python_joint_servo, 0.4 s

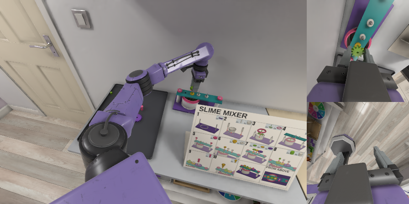R joints 170 -19 -34 129 44 -65 -31, 348 -376 240, 0 0 -100, 0 -100 0, 94. L joints 77 51 116 61 -62 -124 16, 602 444 153, 0 0 -100, -56 -83 0, 39. Torso joints 691. Base. Head 58 46. Camera 93 68 647, 37 59 -72, 85 -53 0
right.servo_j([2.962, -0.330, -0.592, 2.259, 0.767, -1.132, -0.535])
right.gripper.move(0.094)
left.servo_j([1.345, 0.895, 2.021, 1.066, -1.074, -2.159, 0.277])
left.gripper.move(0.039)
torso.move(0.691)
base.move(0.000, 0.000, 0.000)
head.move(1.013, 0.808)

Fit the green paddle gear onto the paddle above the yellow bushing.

left.servo_j([1.317, 0.898, 2.011, 1.070, -1.104, -2.103, 0.247])
left.gripper.move(0.028)
head.move(1.011, 0.808)
